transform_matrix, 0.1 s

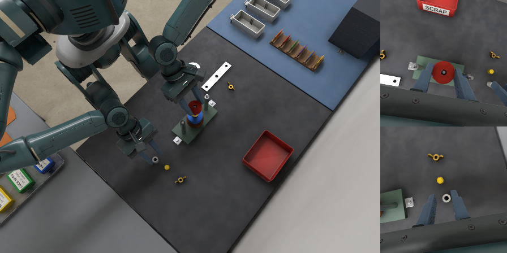R 443 -197 55, 49 0 -87, -1 -100 -1, 30. L 453 -10 128, 51 -1 -86, -1 -100 1, 41. Base. Camera 677 -271 864, -24 26 -94, 76 65 -2
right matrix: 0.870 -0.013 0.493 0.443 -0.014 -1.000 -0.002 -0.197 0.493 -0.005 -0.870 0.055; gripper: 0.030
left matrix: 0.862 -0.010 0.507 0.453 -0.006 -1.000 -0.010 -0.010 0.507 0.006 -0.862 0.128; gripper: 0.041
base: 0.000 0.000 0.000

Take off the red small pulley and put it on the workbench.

right matrix: 0.870 -0.013 0.493 0.445 -0.013 -1.000 -0.003 -0.171 0.493 -0.004 -0.870 0.112
left matrix: 0.862 -0.010 0.507 0.459 -0.006 -1.000 -0.009 0.006 0.507 0.005 -0.862 0.172; gripper: 0.031
